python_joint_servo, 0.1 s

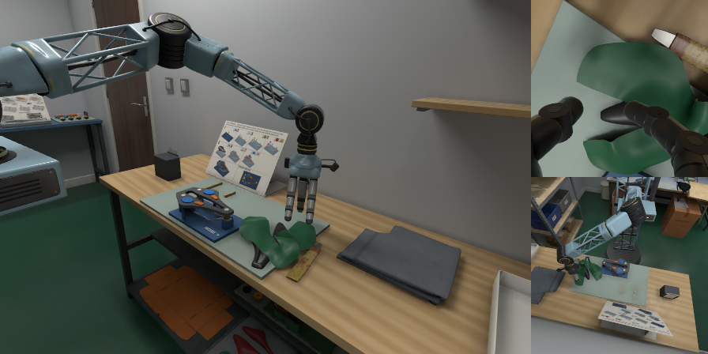R joints -2 71 -59 84 64 63 87, 712 -398 115, -1 0 -100, -92 -38 1, 42, tips 0 -50 176, 30 124 158, 0 15 178, -30 125 157. Torso joints 583. Base. Camera -36 -726 514, 79 50 -36, 55 -84 4
arm.servo_j([-0.041, 1.237, -1.026, 1.473, 1.123, 1.106, 1.524])
arm.gripper.move(0.042)
arm.move_thumb(0.000, -0.050, 0.176)
arm.move_index(0.030, 0.124, 0.158)
arm.move_middle(0.000, 0.015, 0.178)
arm.move_ring(-0.030, 0.125, 0.157)
torso.move(0.583)
base.move(0.000, 0.000, 0.000)

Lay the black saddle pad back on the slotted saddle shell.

arm.servo_j([-0.040, 1.237, -1.023, 1.480, 1.141, 1.101, 1.565])
arm.move_thumb(0.000, -0.051, 0.176)
arm.move_index(0.030, 0.125, 0.156)
arm.move_ring(-0.030, 0.124, 0.158)
